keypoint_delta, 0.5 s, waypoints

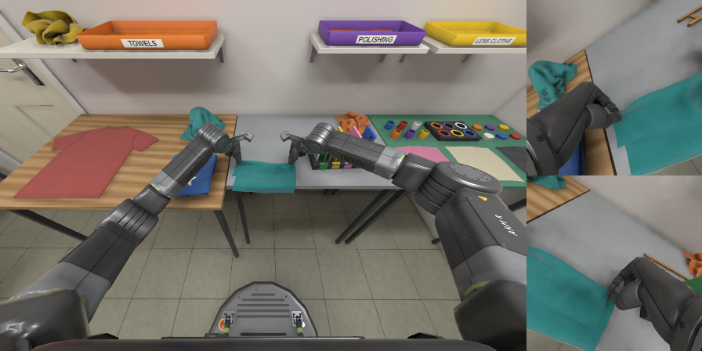R 114 530 503, -21 98 -7, -1 7 100, 0, tips 16 39 123, 16 54 124, 7 45 63, -10 43 56, -22 42 51. L -99 529 503, 17 98 -7, 0 -7 -100, 0, tips 15 -40 126, 16 -54 126, 6 -45 63, -10 -43 56, -22 -42 51. Base. Head 0 47. Camera 564, 0 78 63, 100 0 0

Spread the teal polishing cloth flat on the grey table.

R504500514t500508497i501493497m500499500r500500500l500500500 L505500503t501483494i503518493m500500500r499501500l501501500 B500500500
